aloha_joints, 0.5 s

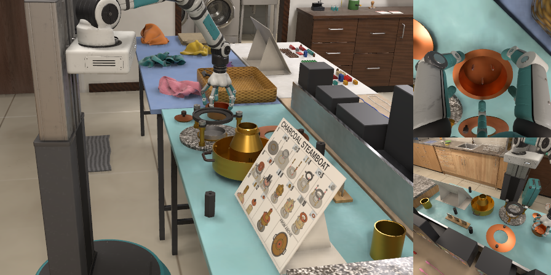R joints -46 76 64 0 40 57, 509 465 62, 0 0 -100, 98 -20 0, 115, tips 0 -63 147, 64 -21 147, 39 55 147, -39 54 147, -64 -21 147. Torso joints 860. Base. Camera 325 -1762 847, 5 92 -39, 100 -5 2
[-0.801, 1.318, 1.116, 0.005, 0.705, 1.003, 0.73, 0.000, -0.063, 0.147, 0.064, -0.021, 0.147, 0.039, 0.055, 0.147, -0.039, 0.054, 0.147, -0.064, -0.021, 0.147, 0.860, 0.000, 0.000, 0.000]

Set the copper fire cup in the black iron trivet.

[-0.800, 1.328, 1.108, 0.004, 0.702, 1.003, 0.67, 0.000, -0.058, 0.147, 0.054, -0.017, 0.146, 0.034, 0.047, 0.147, -0.038, 0.054, 0.147, -0.062, -0.020, 0.147, 0.860, 0.000, 0.000, 0.001]
